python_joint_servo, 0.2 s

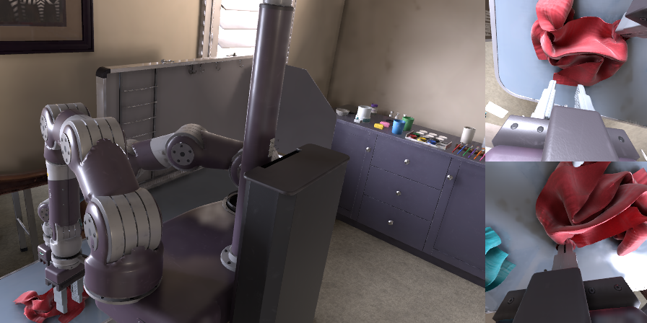R joints -25 84 16 38 2 46 -154, 515 30 759, -6 0 -100, 3 100 -1, 1. L joints -17 55 28 93 -1 4 25, 391 88 788, -1 0 -100, 12 -99 0, 37. Torso joints 781. Base. Camera -418 592 1580, 51 -77 -37, -81 -58 11
right.servo_j([-0.439, 1.462, 0.285, 0.657, 0.032, 0.795, -2.691])
right.gripper.move(0.001)
left.servo_j([-0.299, 0.963, 0.485, 1.624, -0.014, 0.074, 0.438])
left.gripper.move(0.037)
torso.move(0.781)
base.move(0.000, 0.000, 0.000)

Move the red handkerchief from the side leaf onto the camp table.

right.gripper.move(0.003)
left.servo_j([-0.301, 0.976, 0.485, 1.614, -0.011, 0.071, 0.434])
